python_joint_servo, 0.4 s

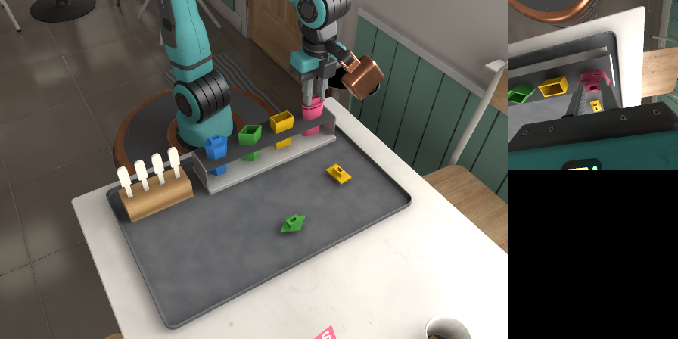R joints -9 -15 124 0 71 15, 482 71 125, 0 0 -100, 9 100 0, 25. Camera 1082 -497 770, -56 38 -73, 57 82 -2
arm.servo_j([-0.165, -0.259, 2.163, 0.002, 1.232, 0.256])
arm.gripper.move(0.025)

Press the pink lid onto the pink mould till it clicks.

arm.servo_j([-0.165, -0.252, 2.187, 0.002, 1.199, 0.255])
arm.gripper.move(0.016)
